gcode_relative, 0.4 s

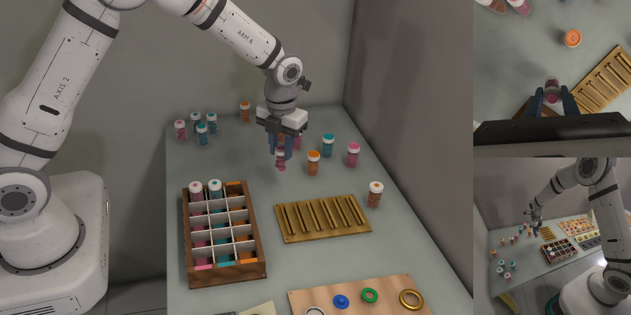R 597 132 101, 1 0 -100, 65 -76 1, 30. Base. Camera 347 -622 704, 14 78 -61, 97 -22 -5

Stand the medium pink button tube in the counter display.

G91 G1 X-81.9 Y-42.1 Z9.5 A0.0 B0.0 C0.0 S25.4
